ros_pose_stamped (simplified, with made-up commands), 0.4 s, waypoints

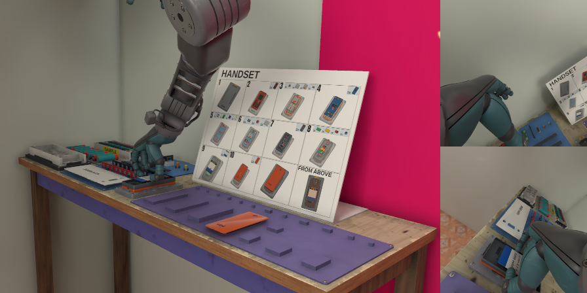R 250 -129 21, -4 -2 -100, 0 100 -2, 22, tips 17 21 107, 17 71 108, 6 45 63, -10 43 56. L 340 -21 445, 0 0 -100, -100 0 0, 96, tips 15 12 123, 21 -106 124, 4 -106 125, -13 -107 122. Base. Camera -343 -997 296, 68 71 -18, 73 -69 2
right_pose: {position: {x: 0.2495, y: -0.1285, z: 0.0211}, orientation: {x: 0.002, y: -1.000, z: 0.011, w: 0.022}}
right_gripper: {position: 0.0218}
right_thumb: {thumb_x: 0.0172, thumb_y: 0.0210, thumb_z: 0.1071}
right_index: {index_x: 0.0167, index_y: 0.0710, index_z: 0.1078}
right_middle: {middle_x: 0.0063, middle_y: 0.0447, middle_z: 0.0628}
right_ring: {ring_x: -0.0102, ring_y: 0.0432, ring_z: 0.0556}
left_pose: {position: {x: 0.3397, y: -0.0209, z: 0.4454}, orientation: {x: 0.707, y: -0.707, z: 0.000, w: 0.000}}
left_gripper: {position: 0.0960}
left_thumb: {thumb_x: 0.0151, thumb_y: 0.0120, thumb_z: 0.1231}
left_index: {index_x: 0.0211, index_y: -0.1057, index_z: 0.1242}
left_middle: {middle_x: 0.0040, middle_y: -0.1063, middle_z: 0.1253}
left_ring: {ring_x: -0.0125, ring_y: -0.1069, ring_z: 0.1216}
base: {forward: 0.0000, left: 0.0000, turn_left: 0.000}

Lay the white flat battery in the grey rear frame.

right_pose: {position: {x: 0.2495, y: -0.1286, z: 0.0211}, orientation: {x: 0.002, y: -1.000, z: 0.011, w: 0.022}}
right_gripper: {position: 0.0222}
right_thumb: {thumb_x: 0.0172, thumb_y: 0.0196, thumb_z: 0.1070}
right_index: {index_x: 0.0167, index_y: 0.0715, index_z: 0.1079}
right_middle: {middle_x: 0.0063, middle_y: 0.0448, middle_z: 0.0627}
right_ring: {ring_x: -0.0102, ring_y: 0.0433, ring_z: 0.0555}
left_pose: {position: {x: 0.3400, y: -0.0208, z: 0.4454}, orientation: {x: 0.707, y: -0.707, z: 0.000, w: 0.000}}
base: {forward: -0.0001, left: 0.0000, turn_left: 0.000}
